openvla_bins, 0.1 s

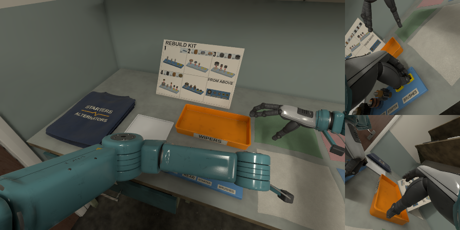R 322 37 574, -49 41 77, -69 -72 -5, 96, tips 15 -12 123, 21 106 124, 4 106 125. L 211 196 530, -1 75 66, -37 62 -70, 8, tips 16 -34 124, 21 -57 125, 4 -57 125. Base. Head 20 41. Camera 545, 0 -75 -66

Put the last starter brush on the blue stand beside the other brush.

128 128 128 128 128 128 255 128 128 128 128 128 128 128 128 128 128 129 128 128 128 128 0 128 128 128 128 128 128 128 128 128 128 128 128 128 128
